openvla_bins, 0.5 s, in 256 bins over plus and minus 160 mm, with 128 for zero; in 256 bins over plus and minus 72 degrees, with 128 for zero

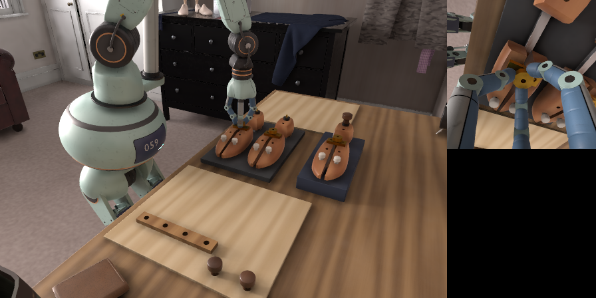R 55 -88 1062, 0 87 49, 83 28 -48, 19, tips 0 -16 146, 20 4 147, -13 8 145. Base. Camera 538, 0 -87 -49

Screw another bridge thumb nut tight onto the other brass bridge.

127 128 129 128 169 151 7 129 127 129 125 132 127 126 127 130 128 128 128
